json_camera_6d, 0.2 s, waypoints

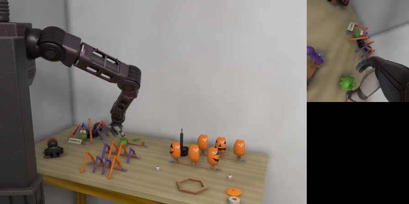R -171 172 1568, 35 82 47, -65 -15 75, 58, tips 13 4 104, 20 75 105, 5 75 105, -8 34 55, -18 33 50. Base. Camera 611, 0 -97 -24
{"arm": {"position": [-0.171, 0.172, 1.568], "rotation": [-0.680, 0.559, -0.475, -0.647, -0.152, 0.747], "gripper": 0.058, "thumb": [0.013, 0.004, 0.104], "index": [0.020, 0.075, 0.105], "middle": [0.005, 0.075, 0.105], "ring": [-0.008, 0.034, 0.055], "little": [-0.018, 0.033, 0.050]}, "base": [0.000, 0.000, 0.000]}

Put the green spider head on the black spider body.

{"arm": {"position": [-0.168, 0.182, 1.574], "rotation": [-0.685, 0.557, -0.470, -0.641, -0.154, 0.752], "gripper": 0.058, "thumb": [0.012, 0.003, 0.105], "index": [0.019, 0.076, 0.105], "middle": [0.005, 0.074, 0.105], "ring": [-0.008, 0.034, 0.056], "little": [-0.018, 0.033, 0.049]}, "base": [0.000, 0.000, 0.000]}
